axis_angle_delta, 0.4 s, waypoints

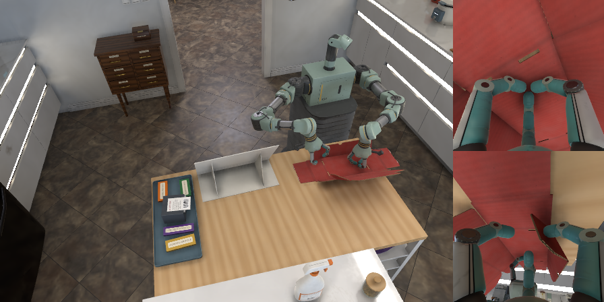R 499 -247 54, 18 31 -93, -76 65 7, 51, tips 0 -33 134, 30 17 134, -28 17 134. L 563 -34 2, 4 0 -100, 100 -6 4, 10, tips 0 13 132, 12 -6 133, -11 -6 133. Base. Camera 1558 -894 1370, -69 9 -72, 21 97 -8

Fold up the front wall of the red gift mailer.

right position: 2.7 4.9 1.3; rotation: 0.34 0.10 0.93 15.9; gripper: 5.0; thumb: 0.0 0.0 0.0; index: -0.3 -0.1 -0.1; middle: -0.1 0.0 0.0
left position: 0.1 0.0 -1.7; rotation: -0.12 -0.99 -0.01 1.5; gripper: 3.0; thumb: 0.0 0.0 0.0; index: 1.4 -0.7 1.0; middle: -1.4 -0.4 0.8
base: 0.0 0.0 0.0
